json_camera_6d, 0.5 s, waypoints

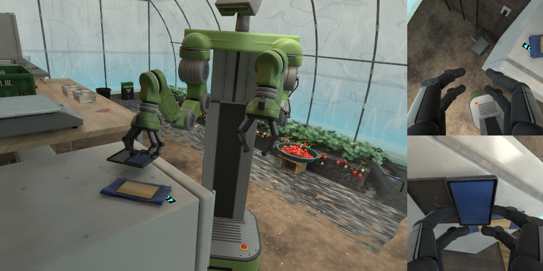R -215 68 882, -18 98 3, 93 18 -32, 64, tips 18 -44 147, 18 36 136, -18 18 129, -18 -18 130. L 153 41 758, -17 99 3, -94 -17 29, 36, tips 18 26 147, 18 -26 146, -18 -26 147, -18 26 147. Camera 453, 6 -93 -35
{"right": {"position": [-0.215, 0.068, 0.882], "rotation": [0.316, 0.030, 0.948, 0.932, 0.176, -0.316], "gripper": 0.064, "thumb": [0.018, -0.044, 0.147], "index": [0.018, 0.036, 0.136], "middle": [-0.018, 0.018, 0.129], "ring": [-0.018, -0.018, 0.130]}, "left": {"position": [0.153, 0.041, 0.758], "rotation": [-0.289, -0.025, -0.957, -0.942, -0.168, 0.289], "gripper": 0.036, "thumb": [0.018, 0.026, 0.147], "index": [0.018, -0.026, 0.146], "middle": [-0.018, -0.026, 0.147], "ring": [-0.018, 0.026, 0.147]}}

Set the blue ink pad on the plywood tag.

{"right": {"position": [-0.177, 0.102, 0.783], "rotation": [0.212, 0.013, 0.977, 0.966, 0.146, -0.212], "gripper": 0.049, "thumb": [0.018, -0.026, 0.144], "index": [0.018, 0.015, 0.129], "middle": [-0.018, 0.018, 0.128], "ring": [-0.018, -0.017, 0.130]}, "left": {"position": [0.153, 0.041, 0.758], "rotation": [-0.289, -0.025, -0.957, -0.942, -0.169, 0.289], "gripper": 0.036, "thumb": [0.018, 0.026, 0.147], "index": [0.018, -0.026, 0.146], "middle": [-0.018, -0.027, 0.147], "ring": [-0.018, 0.026, 0.147]}}
